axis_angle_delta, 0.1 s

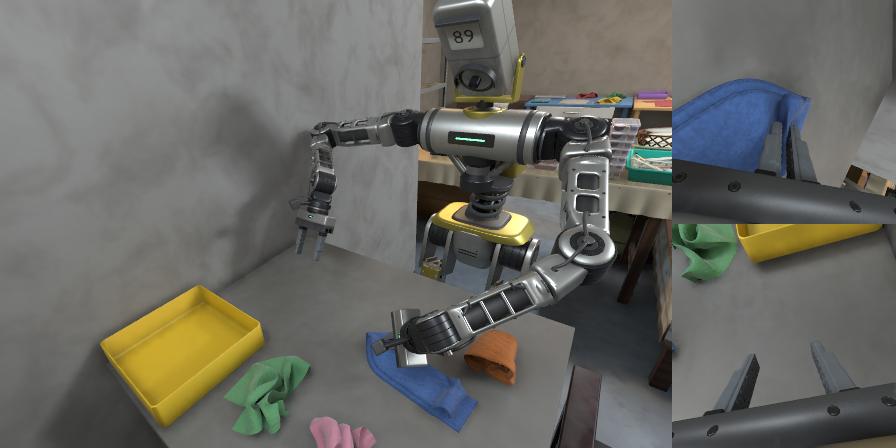R 436 -311 135, 50 4 -86, 7 -100 0, 60. L 488 9 36, -21 -65 -74, -58 -52 62, 7. Base. Camera 943 330 637, -63 -63 -45, -68 73 -8

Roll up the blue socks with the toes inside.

right position: 0.0 0.0 0.0
left position: 0.1 0.1 0.3; rotation: 0.56 -0.82 0.12 4.2; gripper: 0.7
base: 0.0 0.0 0.0
